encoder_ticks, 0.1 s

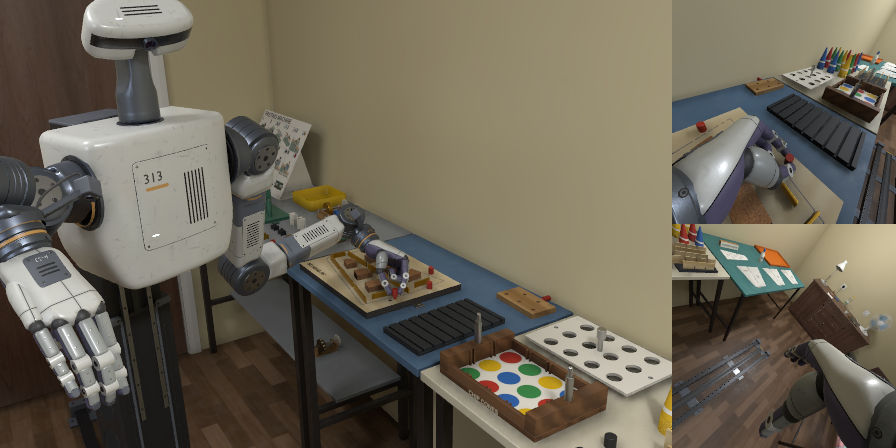R joints 35 80 -6 126 -103 89 -143, 444 -368 369, 0 0 -100, 100 0 0, 96, tips 15 -12 123, 21 106 124, 4 106 125, -13 107 122, -28 104 102. L joints -20 5 81 99 76 -88 -17, 200 539 41, 45 -55 -71, -77 -63 0, 2, tips 15 -34 124, 16 -59 126, 7 -44 67, -10 -41 60, -21 -40 54. Torso joints 727. Base. Camera 1075 -665 751, -62 71 -34, 76 65 -5
2447,2960,1975,3486,878,3062,419,96,15,-12,123,21,106,124,4,106,125,-13,107,122,-28,104,102,1817,2110,2967,3172,2910,1050,1853,2,15,-34,124,16,-59,126,7,-44,67,-10,-41,60,-21,-40,54,727,0,0,2048

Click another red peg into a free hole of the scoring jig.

2448,2960,1975,3486,878,3063,419,96,15,-12,123,21,106,124,4,106,125,-13,107,122,-28,104,102,1817,2111,2966,3171,2909,1051,1852,0,15,-37,123,16,-56,125,7,-44,67,-10,-41,60,-21,-40,55,727,0,0,2048
